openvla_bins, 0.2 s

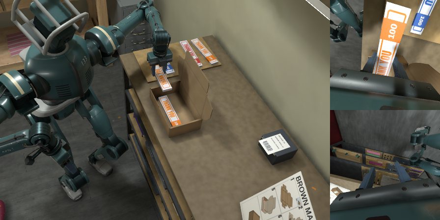R -360 208 1199, 21 63 75, -72 -43 55, 55. L -30 -185 1569, -6 63 77, 93 -24 27, 44. Base. Camera 2039, 5 -64 -77

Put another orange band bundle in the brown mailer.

128 128 128 128 128 128 128 139 162 113 128 132 131 89 128 128 128
